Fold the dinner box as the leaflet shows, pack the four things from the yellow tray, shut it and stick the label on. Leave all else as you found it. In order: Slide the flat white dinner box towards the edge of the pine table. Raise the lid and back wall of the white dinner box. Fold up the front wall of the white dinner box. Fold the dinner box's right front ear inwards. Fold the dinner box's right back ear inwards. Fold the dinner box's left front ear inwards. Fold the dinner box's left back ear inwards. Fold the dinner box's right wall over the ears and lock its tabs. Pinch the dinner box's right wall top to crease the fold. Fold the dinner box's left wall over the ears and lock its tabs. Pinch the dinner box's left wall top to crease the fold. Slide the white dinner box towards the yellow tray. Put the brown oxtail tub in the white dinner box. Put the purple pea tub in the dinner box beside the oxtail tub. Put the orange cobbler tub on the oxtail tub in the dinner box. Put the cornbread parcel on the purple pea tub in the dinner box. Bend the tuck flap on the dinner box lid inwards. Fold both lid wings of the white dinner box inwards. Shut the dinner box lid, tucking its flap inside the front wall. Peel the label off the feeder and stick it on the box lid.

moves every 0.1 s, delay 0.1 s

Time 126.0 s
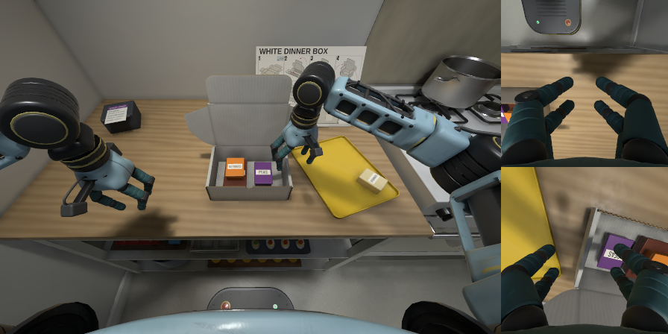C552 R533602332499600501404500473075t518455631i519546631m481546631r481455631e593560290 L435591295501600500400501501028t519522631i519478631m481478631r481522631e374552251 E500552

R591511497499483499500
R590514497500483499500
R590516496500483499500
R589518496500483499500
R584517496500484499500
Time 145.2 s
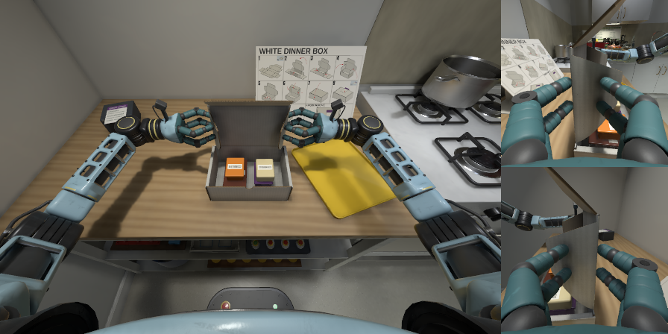C552 R526588351400499506506498600029t519475629i519520629m481521629r481476630e596591272 L472588352600499505505503400028t519524629i519480629m481480629r481522629e401591273 E500552

R486499500t500510499i500490498m500488497r500512497 L515498501t500506503i500491505m500493504r500507504
R489499502t500501502i500503504m500499502r500500502 L512499502500500500500t500503502i500495504m500497503r500504503
R490500503t500497502i500507505m500504504r500497503 L509500504t500497499i500505499m500505499r500495499
R491500504t500495502i500508504m500507504r500495503 L507500505r500493498
R492500504i500503501m500504501r500498501 L505500505t500496499i500506498m500506498r500492498
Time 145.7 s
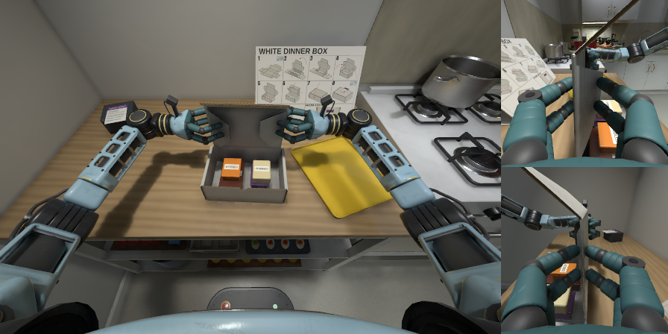C552 R520587353400500500500498600006t519486628i519509627m481509627r481488628e591590278 L477587353600500499499503400023t519522630i519483630m481483630r481520630e406590278 E500552

R494500504t500502499i500495498m500496498r500505498 L505500503t500496500i500506499m500506499r500493499
R496500504t500508497i500488494m500488494r500513494 L504500503i500507498m500507498r500493498
Rt500511495i500484492m500483492r500518492 L504500502t500495499i500508498m500508498r500492498
R499500502t500509496r500517492 Lt500495498i500509497m500509497r500491497
R500500500t500512496i500484493m500485493r500520491 Lt500494498i500510497m500509497r500490497
